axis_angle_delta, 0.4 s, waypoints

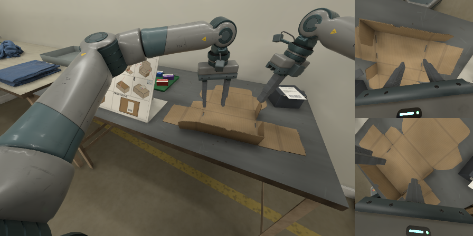R 725 -105 124, 0 24 -97, 64 -75 -19, 0. L 666 70 98, 8 -5 -100, -32 94 -8, 64. Base. Head 20 39. Camera 136 30 437, 73 27 -63, 35 -94 0

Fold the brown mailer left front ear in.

right position: -6.4 2.8 -2.0; rotation: -0.03 -0.23 0.97 44.9
left position: -7.2 4.4 3.7; rotation: -0.20 -0.17 0.97 33.7
base: 0.0 0.0 0.0
